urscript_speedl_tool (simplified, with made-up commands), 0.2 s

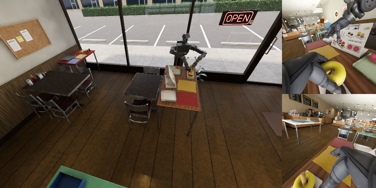R 832 1165 2015, 52 85 -13, -14 -6 -99, 81, tips 13 -17 100, 17 93 102, 4 97 102, -10 97 98, -23 94 81. L 951 1212 2131, -51 85 15, 39 7 92, 74, tips 12 2 106, 18 -85 106, 3 -85 106, -10 -81 102, -24 -90 84. Base. Camera 1401, -4 67 75, 100 6 0

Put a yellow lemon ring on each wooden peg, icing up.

right: speedl(in_tool([0.000, 0.000, 0.000, 0.00, 0.00, 0.00]), a=5)
right: rq_move(0)
right: set_thumb([0.000, 0.000, 0.000])
right: set_index([0.000, 0.000, 0.000])
right: set_middle([0.000, 0.000, 0.000])
right: set_ring([0.000, 0.000, 0.000])
right: set_little([0.000, 0.000, 0.000])
left: speedl(in_tool([-0.052, 0.010, 0.078, 0.00, 0.00, 0.00]), a=5)
left: rq_move(67)
left: set_thumb([0.000, 0.000, 0.000])
left: set_index([0.000, 0.000, 0.000])
left: set_middle([0.000, 0.000, 0.000])
left: set_ring([0.000, 0.000, 0.000])
left: set_little([0.000, 0.000, 0.000])
set_base([0.000, 0.000, 0.00])
